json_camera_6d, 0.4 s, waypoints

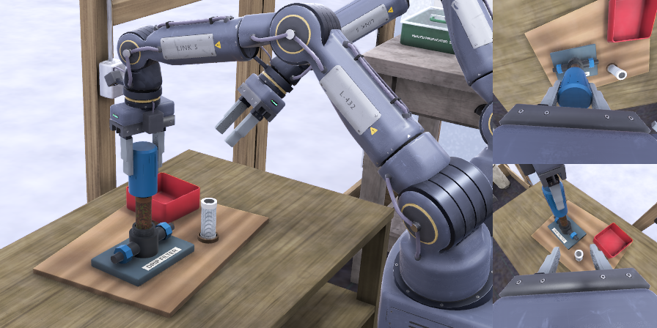R -37 -61 1601, -69 72 10, -30 -40 87, 59. L -192 0 1523, -5 91 41, 77 -23 60, 53. Base. Camera 837, 4 -91 -40
{"right": {"position": [-0.037, -0.061, 1.601], "rotation": [-0.663, -0.565, -0.491, -0.300, -0.400, 0.866], "gripper": 0.059}, "left": {"position": [-0.192, 0.000, 1.523], "rotation": [-0.636, -0.340, 0.693, 0.770, -0.226, 0.596], "gripper": 0.053}, "base": [0.000, 0.000, 0.000]}

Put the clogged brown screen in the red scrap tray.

{"right": {"position": [-0.051, -0.051, 1.597], "rotation": [-0.672, -0.559, -0.486, -0.301, -0.394, 0.869], "gripper": 0.056}, "left": {"position": [-0.207, -0.015, 1.473], "rotation": [-0.636, -0.338, 0.694, 0.770, -0.227, 0.596], "gripper": 0.047}, "base": [0.000, 0.000, 0.000]}
